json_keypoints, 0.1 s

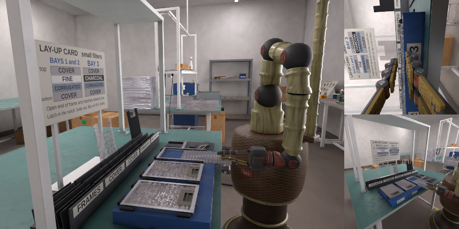R 384 -11 796, 62 -78 0, -1 0 -100, 16. Base. Camera 1150 582 1152, -63 -76 -17, -77 64 -2
{"arm": {"points": [309.5, 83.0, 796.2, 384.0, -11.2, 813.7, 383.8, -11.2, 777.6]}, "base": [0.0, 0.0, 0.000]}

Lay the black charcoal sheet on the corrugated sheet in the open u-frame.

{"arm": {"points": [297.8, 97.4, 795.6, 372.2, 3.1, 813.1, 372.0, 3.2, 777.2]}, "base": [-0.1, -0.1, 0.000]}
